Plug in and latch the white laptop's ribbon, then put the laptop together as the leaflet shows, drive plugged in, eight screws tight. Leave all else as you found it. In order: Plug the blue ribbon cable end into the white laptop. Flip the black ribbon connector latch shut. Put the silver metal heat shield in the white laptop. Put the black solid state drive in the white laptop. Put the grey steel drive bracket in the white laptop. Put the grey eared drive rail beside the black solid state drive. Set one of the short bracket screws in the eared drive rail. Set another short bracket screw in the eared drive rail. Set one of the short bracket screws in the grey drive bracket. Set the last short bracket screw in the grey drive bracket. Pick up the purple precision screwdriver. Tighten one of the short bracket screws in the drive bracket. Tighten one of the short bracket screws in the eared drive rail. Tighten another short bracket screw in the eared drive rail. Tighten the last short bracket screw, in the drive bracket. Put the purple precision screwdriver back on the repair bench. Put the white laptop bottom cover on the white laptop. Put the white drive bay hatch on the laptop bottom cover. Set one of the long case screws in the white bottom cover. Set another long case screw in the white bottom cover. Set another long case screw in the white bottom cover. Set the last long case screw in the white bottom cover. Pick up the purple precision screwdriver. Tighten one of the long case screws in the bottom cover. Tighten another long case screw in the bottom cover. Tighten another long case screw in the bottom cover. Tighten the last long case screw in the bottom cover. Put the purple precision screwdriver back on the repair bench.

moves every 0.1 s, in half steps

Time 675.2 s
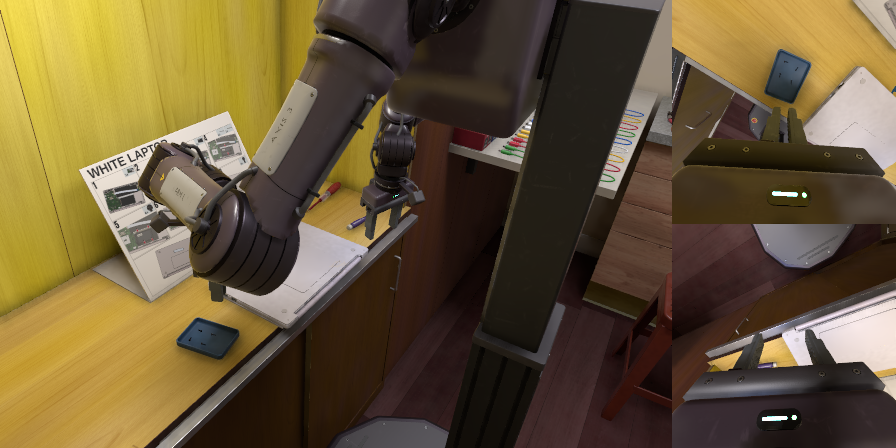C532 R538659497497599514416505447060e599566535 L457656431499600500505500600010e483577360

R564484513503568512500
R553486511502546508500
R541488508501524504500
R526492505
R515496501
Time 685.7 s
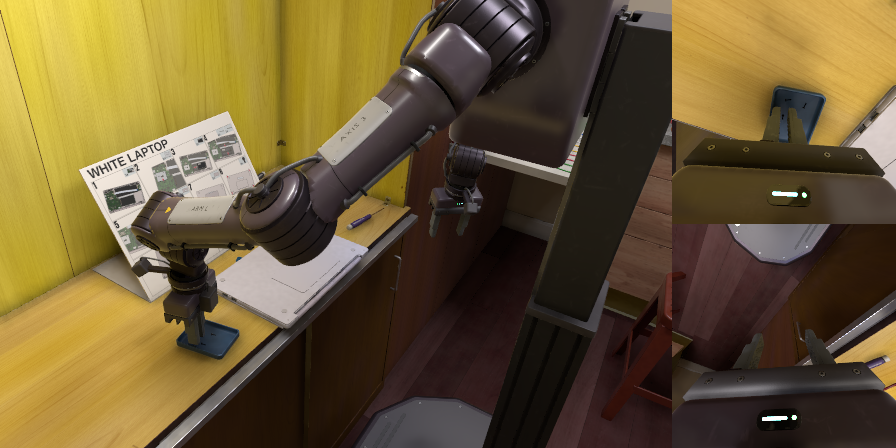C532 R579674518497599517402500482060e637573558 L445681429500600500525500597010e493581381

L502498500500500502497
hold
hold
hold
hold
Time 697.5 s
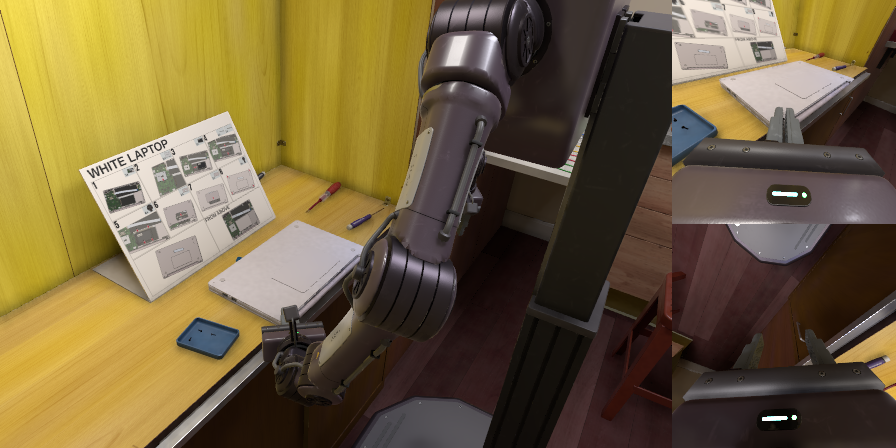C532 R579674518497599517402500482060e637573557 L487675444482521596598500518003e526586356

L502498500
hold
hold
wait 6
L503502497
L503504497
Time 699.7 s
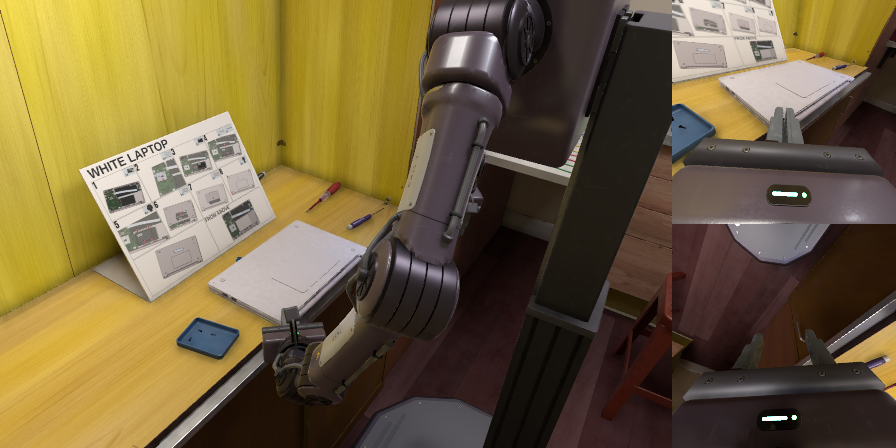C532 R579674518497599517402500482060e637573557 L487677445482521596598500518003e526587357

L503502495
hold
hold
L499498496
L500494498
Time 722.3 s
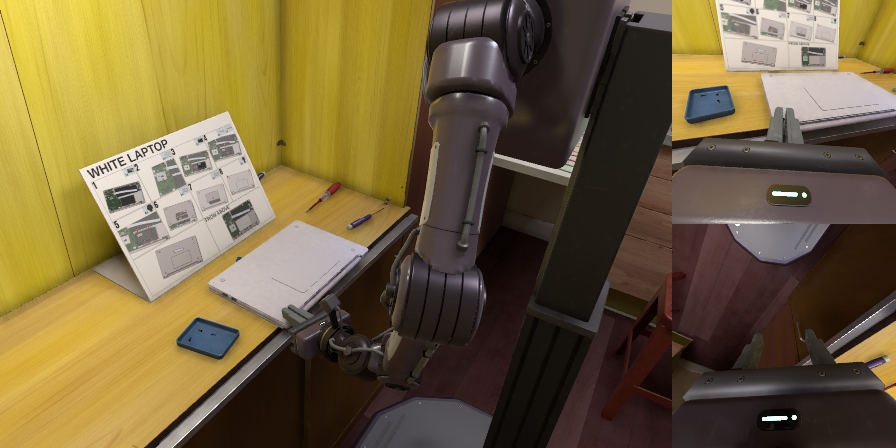C532 R579674518497599517402500482060e637573557 L487675444436521574576500566003e535593360

hold
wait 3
L503502497
L503504495
L503504497
L500504500
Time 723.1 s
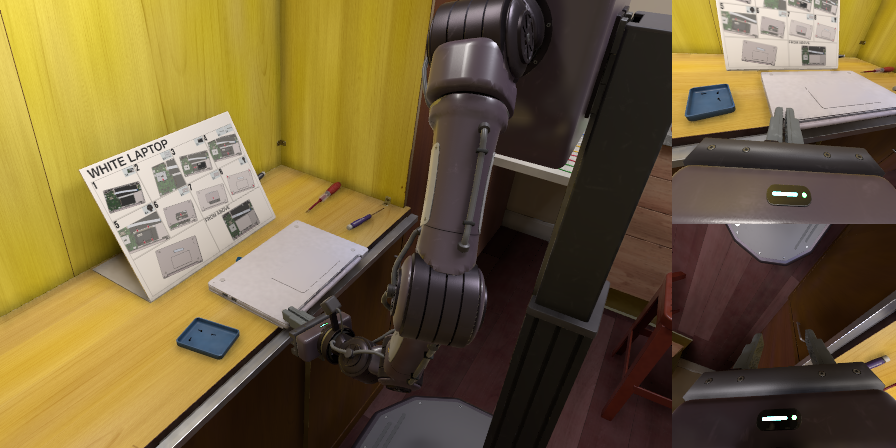C532 R579674518497599517402500482060e637573557 L487676444436521574576500566003e536593360

hold
L500502500
L500502500502500500500
hold
L502502500500500500500
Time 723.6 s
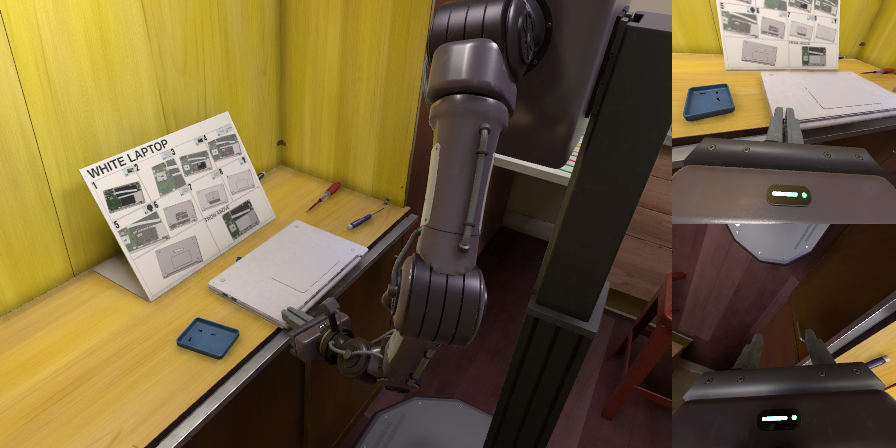C532 R579674518497599517402500482060e637573557 L487676444436520574576500566003e536594361

hold
hold
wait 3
L503502497
L505502497
hold
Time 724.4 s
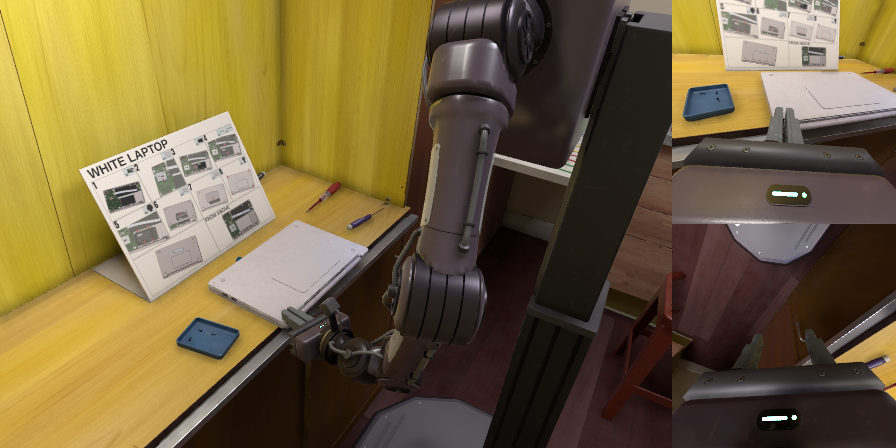C532 R579674518497599517402500482060e637573557 L487676444436520574575500566003e536594361

hold
L503500495
L503496495
L503496497
hold
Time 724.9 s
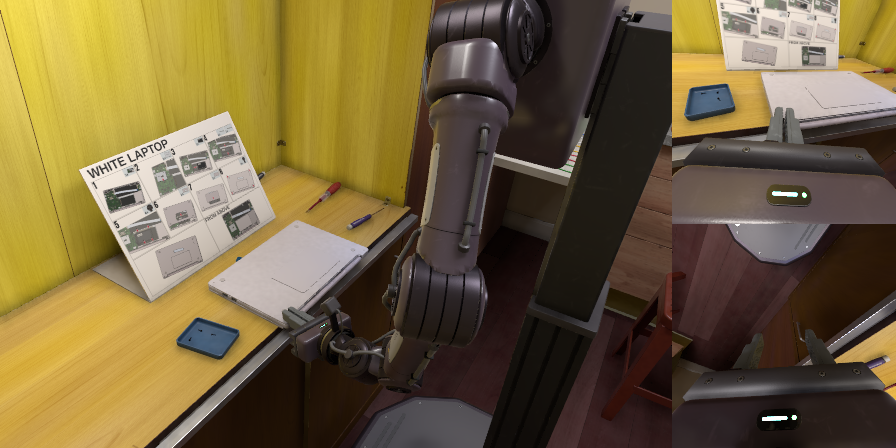C532 R579674518497599517402500482060e637573557 L487676444436521574575500566003e536593360

hold
L498496500
L498494500
hold
hold
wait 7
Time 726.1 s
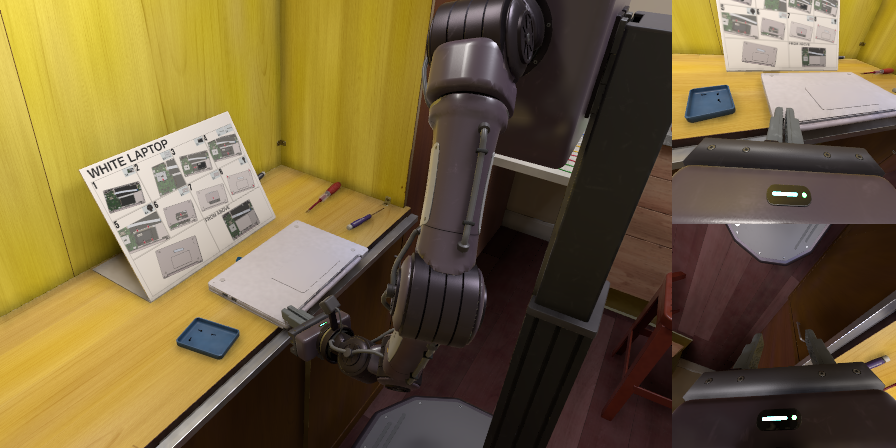C532 R579674518497599517402500482060e637573557 L487675444436521574576500566003e535593360

L502502498
L503506497
L503506497
L502504500
hold
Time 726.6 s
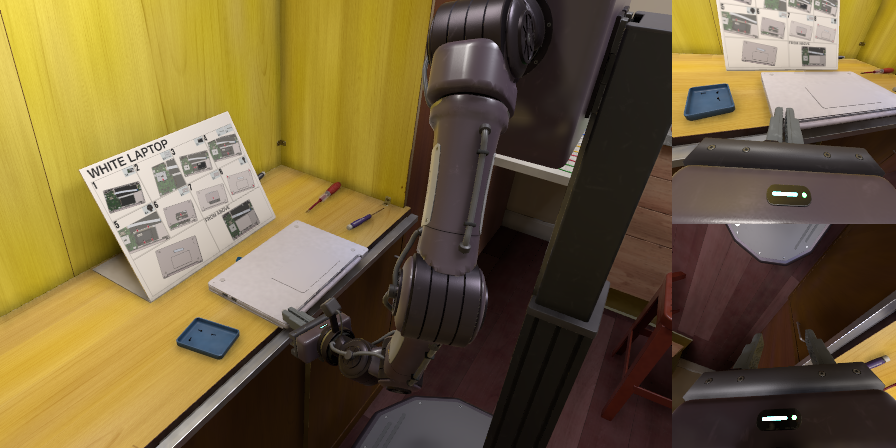C532 R579674518497599517402500482060e637573557 L487676444436520574575500566003e536594361

L503504497
hold
L503502495
hold
hold
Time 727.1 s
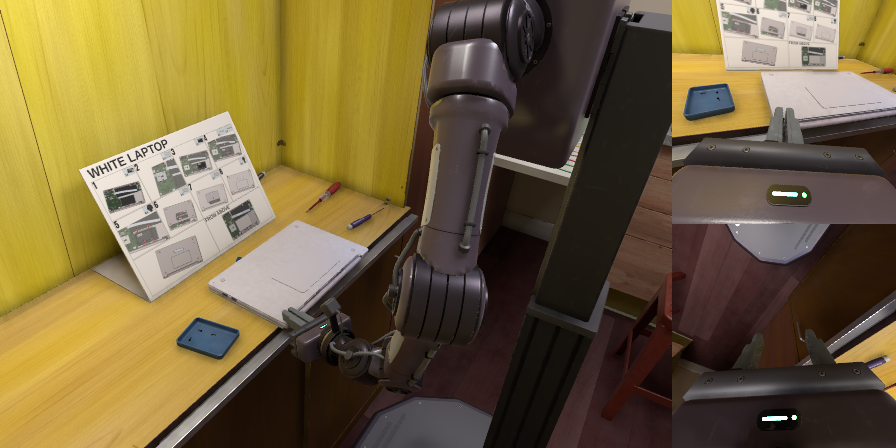C532 R579674518497599517402500482060e637573557 L487676444436520574576500566003e536594361

L503498495
L503494495
L503492497
L502496500
hold
hold
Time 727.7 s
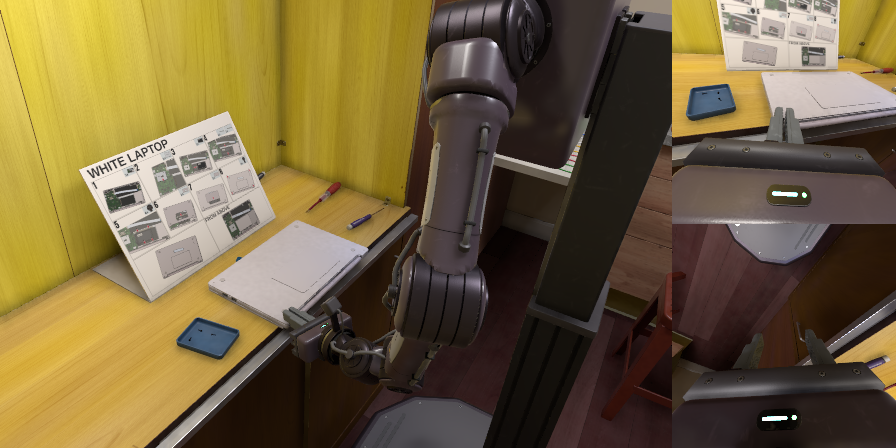C532 R579674518497599517402500482060e637573557 L487676444436521574576500566003e536593360

hold
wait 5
L498498502
L495498503
L497498503
hold
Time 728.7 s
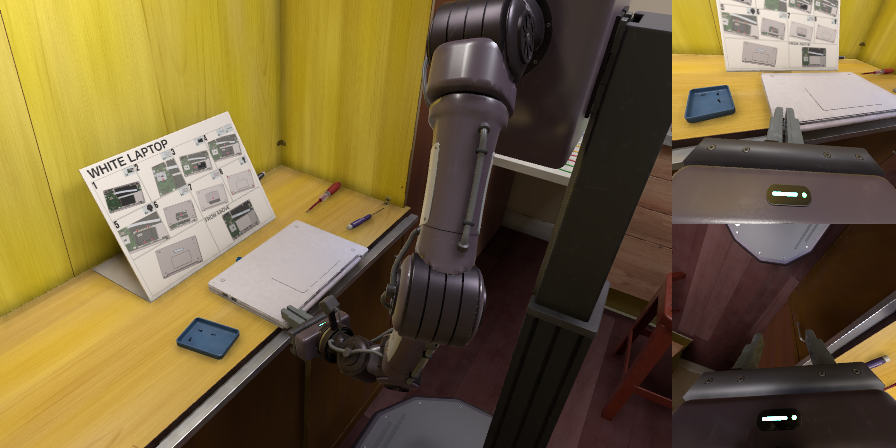C532 R579674518497599517402500482060e637573557 L486676444436521574576500566003e535593360

hold
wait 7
L502502500
L502504500
L502504500
L500502500
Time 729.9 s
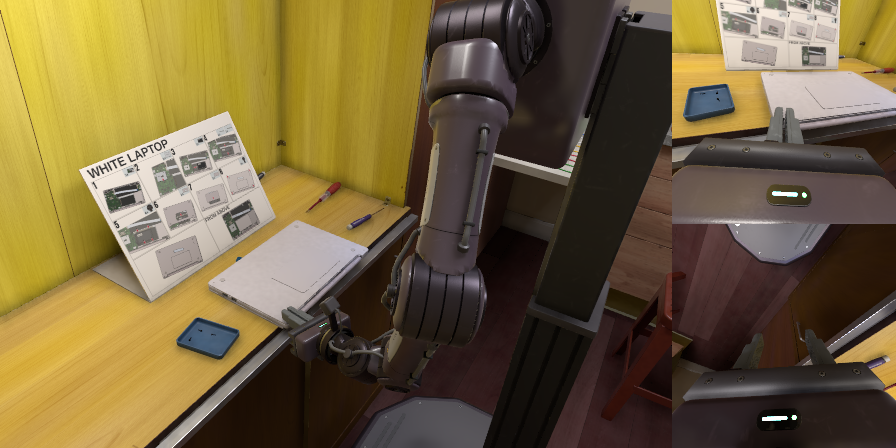C532 R579674518497599517402500482060e637573557 L487676444436521574576500566003e536594361

L500502502
hold
L500502500
hold
hold
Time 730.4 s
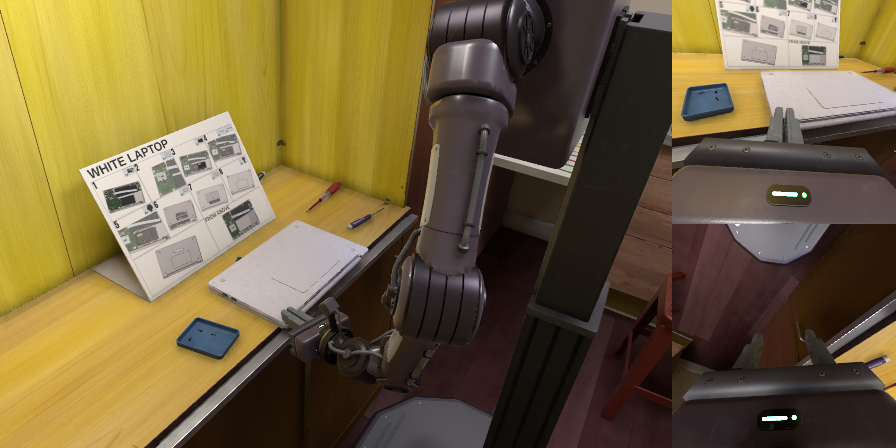C532 R579674518497599517402500482060e637573557 L486677445436521574576500566003e536594361

hold
hold
hold
hold
L502500498
L502502498
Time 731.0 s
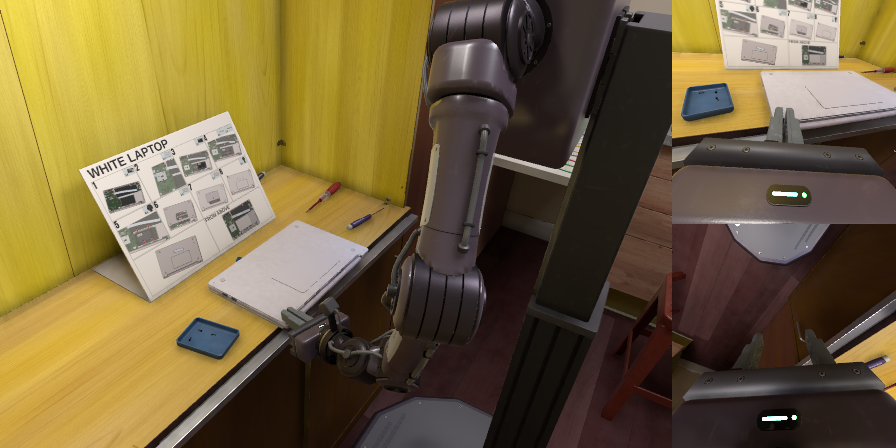C532 R579674518497599517402500482060e637573557 L486677445436521574576500566003e536594361

hold
hold
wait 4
L503500497
hold
hold
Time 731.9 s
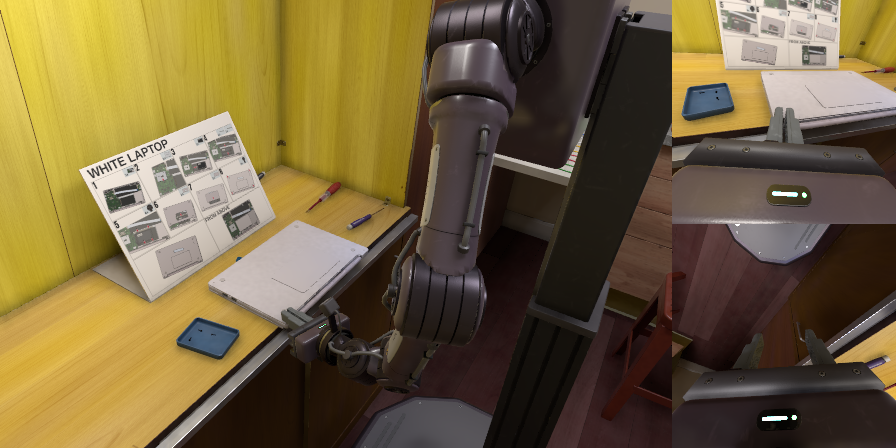C532 R579674518497599517402500482060e637573557 L486677444436521574576500566003e536594362

L503498497
L504496499
L502496500
hold
hold
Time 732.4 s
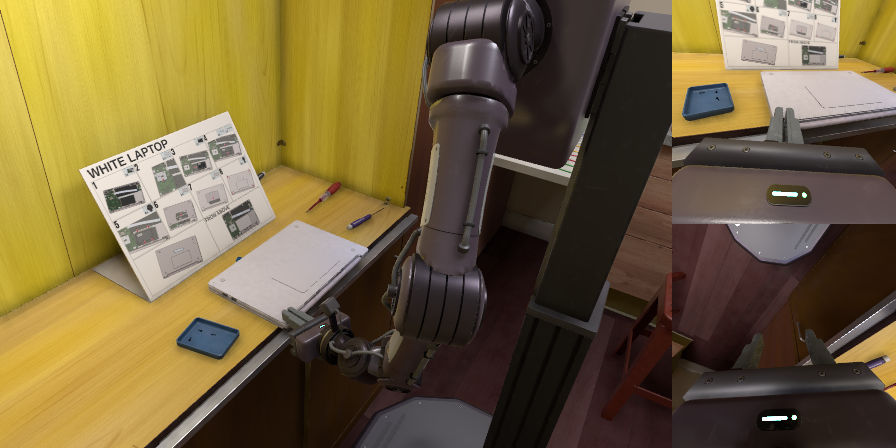C532 R579674518497599517402500482060e637573557 L487677444436521574575500566003e536594361

L498496500
L496494501
L498494500
hold
hold
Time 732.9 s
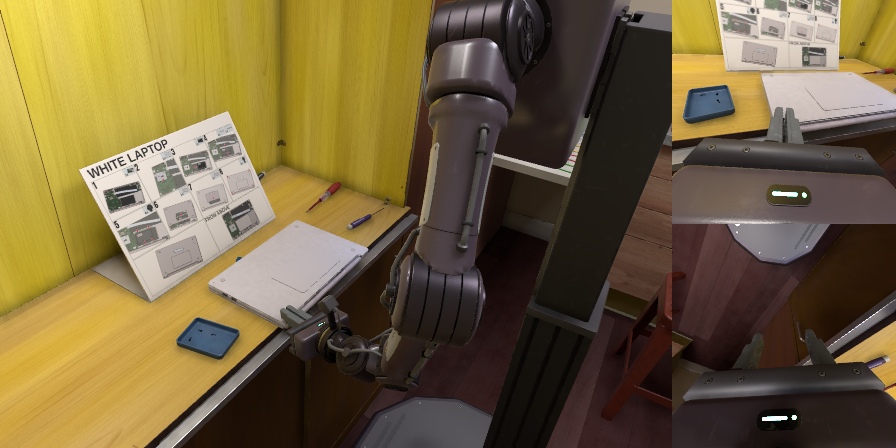C532 R579674518497599517402500482060e637573557 L486676445436521574576500566003e535593361

L502500500
hold
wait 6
L503502497
L507506494
hold
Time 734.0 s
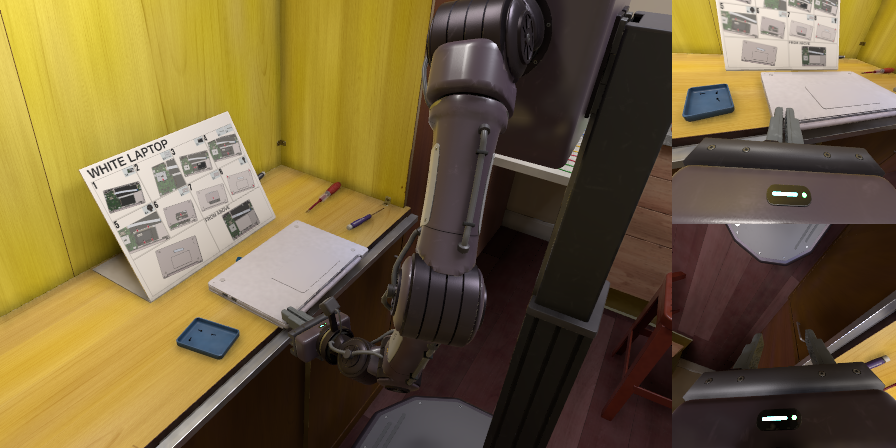C532 R579674518497599517402500482060e637573557 L487676444436520574576500566003e536594361

L503506497
hold
L503504495
hold
hold
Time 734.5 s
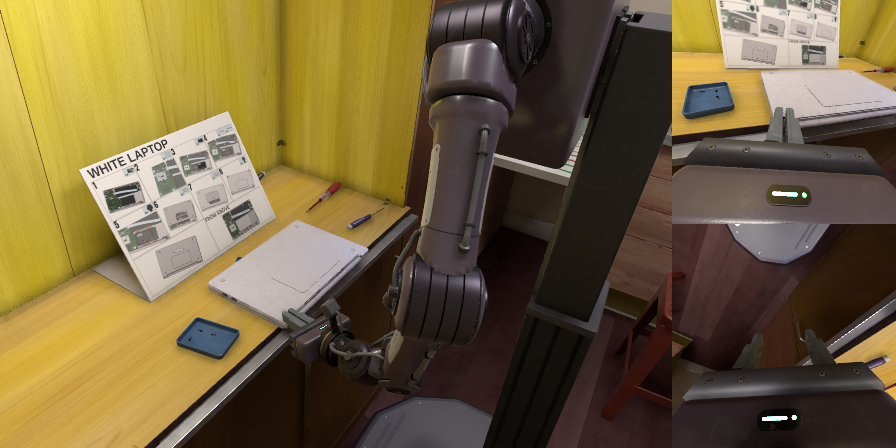C532 R579674518497599517402500482060e637573557 L487677444436521574576500566003e536594361

hold
L502498498
L502494498
L502490498
hold
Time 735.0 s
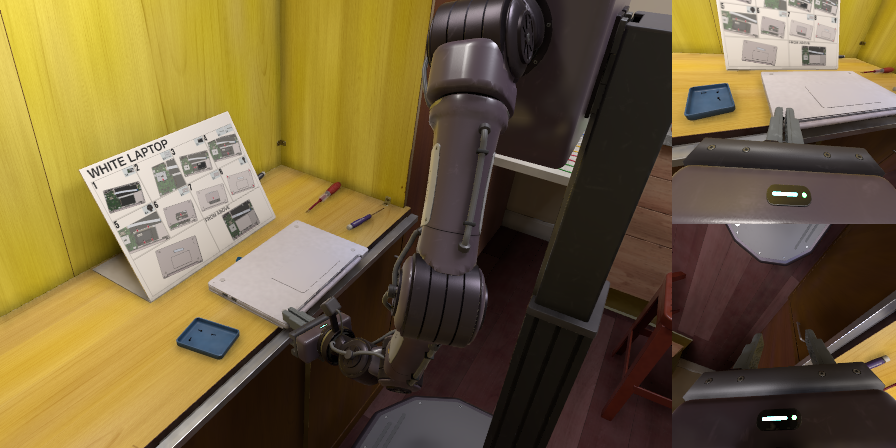C532 R579674518497599517402500482060e637573557 L487676444436521574575500566003e536593361

hold
L502498500
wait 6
L498498502
L495498505
hold
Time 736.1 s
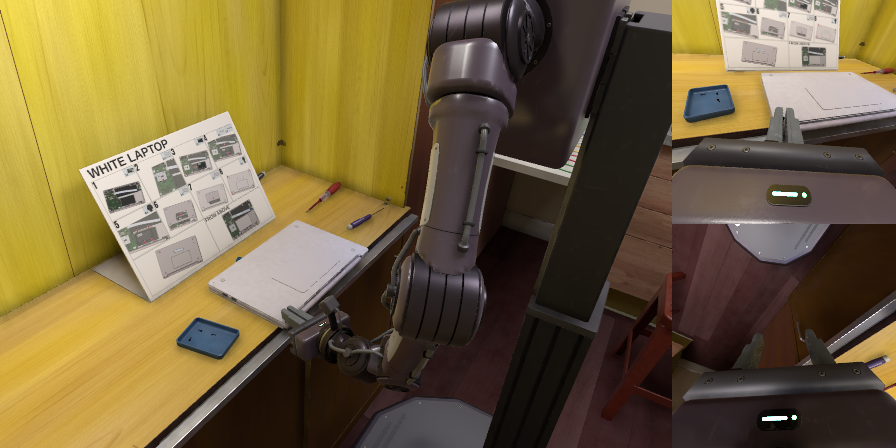C532 R579674518497599517402500482060e637573557 L486676445436521574576500566003e535593361

hold
hold
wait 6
L503502497
L505504495
L503504497
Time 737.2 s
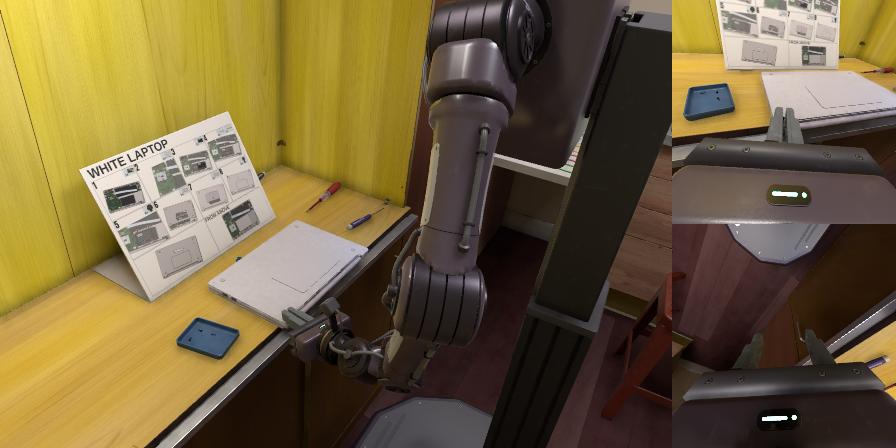C532 R579674518497599517402500482060e637573557 L487677444436521574576500566003e536594361

L502504500
L500502502
L498502502
hold
hold
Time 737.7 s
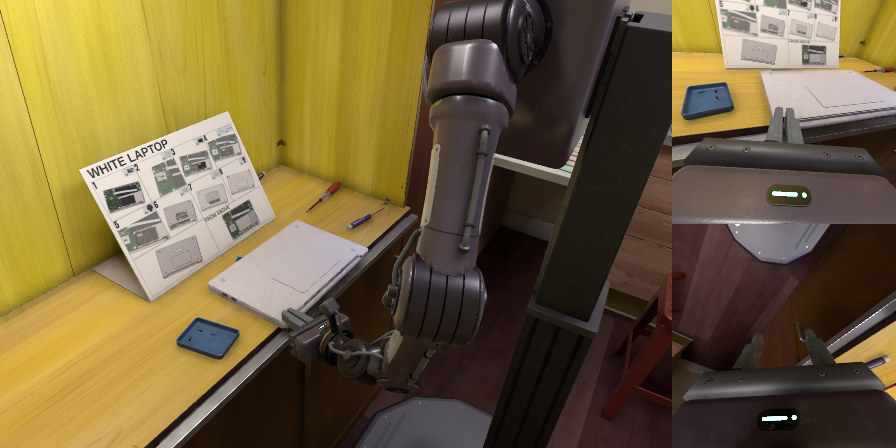C532 R579674518497599517402500482060e637573557 L487677445436521574576500566003e536594362

L502500498
hold
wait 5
L502500500
L502502500
hold
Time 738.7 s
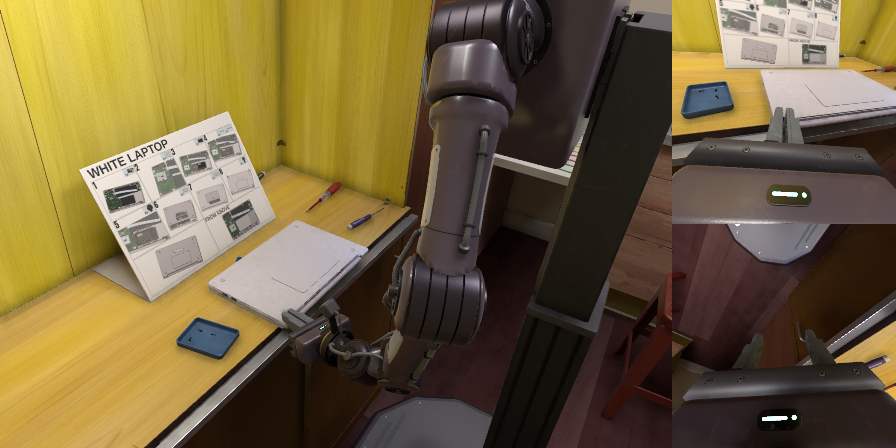C532 R579674518497599517402500482060e637573557 L487678444436521574576500566003e536594362

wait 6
L502502498
L502504498
hold
L502504498
hold
